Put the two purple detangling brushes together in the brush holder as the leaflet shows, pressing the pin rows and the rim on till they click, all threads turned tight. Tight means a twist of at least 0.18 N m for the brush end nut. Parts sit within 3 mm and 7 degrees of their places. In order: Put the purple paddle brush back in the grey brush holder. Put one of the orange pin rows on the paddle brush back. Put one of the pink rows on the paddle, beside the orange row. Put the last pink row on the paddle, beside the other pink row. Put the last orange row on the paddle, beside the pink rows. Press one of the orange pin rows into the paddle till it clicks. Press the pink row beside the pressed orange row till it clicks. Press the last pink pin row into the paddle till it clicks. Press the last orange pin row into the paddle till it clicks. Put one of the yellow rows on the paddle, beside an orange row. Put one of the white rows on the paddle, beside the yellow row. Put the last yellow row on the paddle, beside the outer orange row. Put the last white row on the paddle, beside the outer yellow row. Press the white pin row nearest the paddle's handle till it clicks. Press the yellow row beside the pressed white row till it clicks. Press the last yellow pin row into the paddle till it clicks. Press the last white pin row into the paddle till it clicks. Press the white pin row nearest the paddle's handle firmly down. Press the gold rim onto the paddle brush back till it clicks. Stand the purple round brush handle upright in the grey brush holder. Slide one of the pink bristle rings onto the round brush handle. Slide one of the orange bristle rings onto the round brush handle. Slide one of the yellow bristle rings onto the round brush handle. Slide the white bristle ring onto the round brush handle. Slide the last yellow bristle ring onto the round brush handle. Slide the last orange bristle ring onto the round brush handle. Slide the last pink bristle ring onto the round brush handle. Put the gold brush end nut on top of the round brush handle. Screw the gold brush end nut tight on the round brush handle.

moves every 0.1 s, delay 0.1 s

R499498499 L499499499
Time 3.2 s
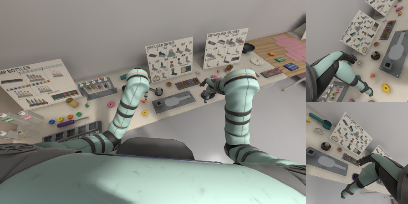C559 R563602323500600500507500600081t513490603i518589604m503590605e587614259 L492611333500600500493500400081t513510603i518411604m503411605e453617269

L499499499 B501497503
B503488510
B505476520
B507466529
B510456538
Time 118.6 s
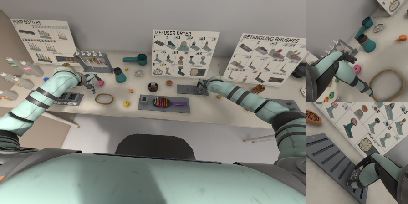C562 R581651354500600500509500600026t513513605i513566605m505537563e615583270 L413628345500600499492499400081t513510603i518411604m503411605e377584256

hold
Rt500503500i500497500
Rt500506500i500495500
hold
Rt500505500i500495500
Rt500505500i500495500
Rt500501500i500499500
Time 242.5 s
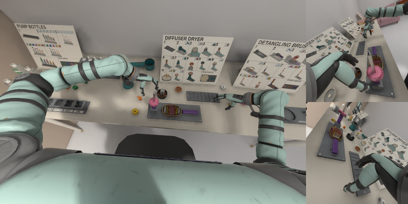C562 R601636315484599498429490570065t513500605i518579605m503578605e604609234 L496613324519592466412501453067t512500604i518421605m504422605e400569299

R499499483499516504500
R502499484499517504500
R509500486498517504500
R518501488498517504500
R530502492498517504500e498500493
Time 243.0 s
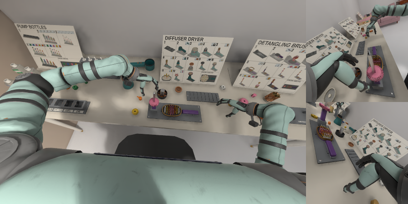C562 R602636307477597501456488589066t513500605i518579605m503578605e598612221 L496613324519592466412501453067t512500604i518421605m504422605e400570300

R539503494498517504500e502499499
R543503495498517503500e506497501
R544503495498517503500e508496503
R544502495498517503500e508495505
R544502495498517503500e509495506
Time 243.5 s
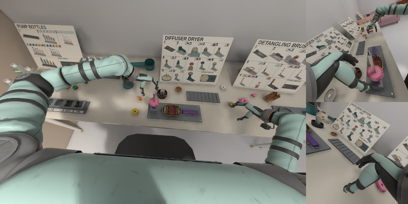C562 R623639303470595506488490599066t513500605i518579605m503578605e600611219 L496613324519592466412501453067t512500604i518421605m504422605e400569300

R544502495499517503500e510495508
R544503495498517502500
R544502496498517502500
R544502496498518503500
R544502495498518503500
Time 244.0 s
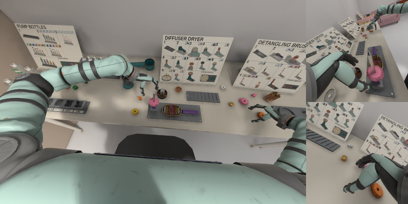C562 R647641301466593513521494598066t513500605i518579605m503578605e606607223 L496613324519592466412501453067t512500604i518421605m504422605e400569300

R543502495498517502500
R541502496498516502500
R538501496498515502500 L499499499
R529500497499512501500
R519499498499508500500
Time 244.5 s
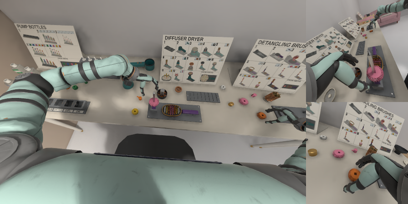C562 R671643299465591521551500586066t513500605i518579605m503578605e614600231 L496613324519592466412501453067t512500604i518421605m504422605e400569300

R509499498
R501498499500501499500
hold
hold
hold
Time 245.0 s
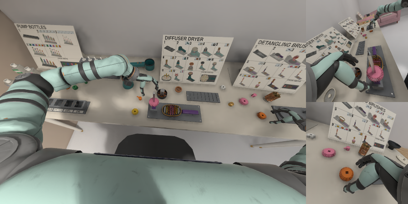C562 R676643299466591523557500582066t513500605i518579605m503578605e616598233 L496613324519592466412501453067t512500604i518421605m504422605e400569300

hold
R499498500
hold
R500498500
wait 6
R497501502500503500500
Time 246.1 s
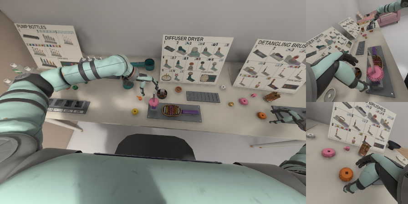C562 R676643299466591523557500582066t513500605i518579605m503578605e616598233 L496613324519592466412501453067t512500604i518421605m504422605e400569300

R496505505500505500500
R494510508500507500500e490509506
R493514510500508500500
R493514508501506500500
R494511506501504500500
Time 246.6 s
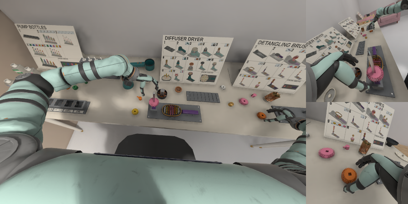C562 R674649303469591526565501576066t513500605i518579605m503578605e612601235 L496613324519592466412501453067t512500604i518421605m504422605e400570300

R496508503
R497504501
R498501500
hold
hold
